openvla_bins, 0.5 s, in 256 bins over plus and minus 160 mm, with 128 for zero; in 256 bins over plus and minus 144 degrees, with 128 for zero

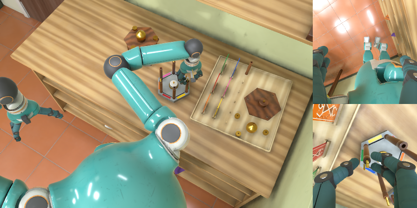R 146 -110 1312, 2 44 90, -99 12 -3, 21, tips 0 -19 146, 12 19 147, -12 18 146. L -392 71 965, 3 45 89, 88 -43 19, 126, tips 0 75 145, 12 -74 147, -12 -74 147. Base. Camera 1257, -3 -45 -89

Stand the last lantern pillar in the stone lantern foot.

163 103 105 128 127 127 42 128 128 128 128 128 128 128 128 128 128 128 128 128 128 128 255 128 128 128 128 128 128 128 128 128 128 128 128
